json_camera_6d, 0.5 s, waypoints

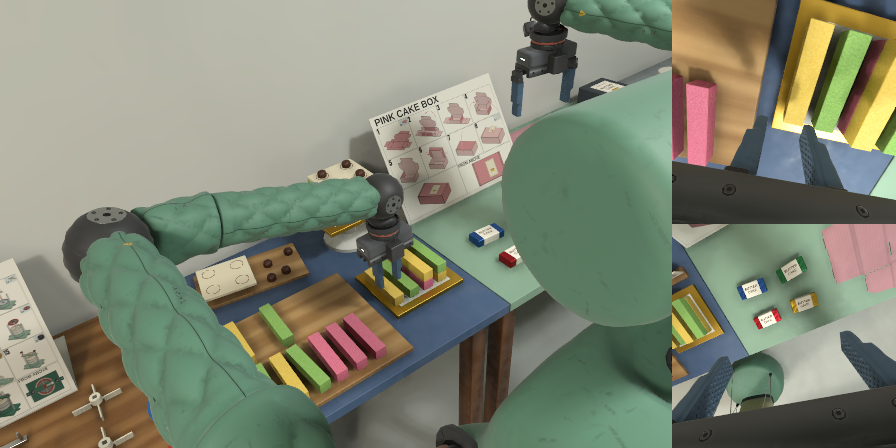R 433 -256 1135, 12 81 58, 93 -30 22, 110. L 112 114 1153, 12 81 58, 84 -40 37, 34. Camera 1642, -12 -81 -58
{"right": {"position": [0.433, -0.256, 1.135], "rotation": [-0.353, -0.509, 0.785, 0.928, -0.298, 0.224], "gripper": 0.110}, "left": {"position": [0.112, 0.114, 1.153], "rotation": [-0.530, -0.438, 0.726, 0.839, -0.397, 0.373], "gripper": 0.034}}

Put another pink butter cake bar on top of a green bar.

{"right": {"position": [0.433, -0.258, 1.135], "rotation": [-0.353, -0.510, 0.784, 0.928, -0.298, 0.224], "gripper": 0.110}, "left": {"position": [0.054, 0.201, 1.096], "rotation": [-0.537, -0.434, 0.723, 0.834, -0.400, 0.379], "gripper": 0.034}}
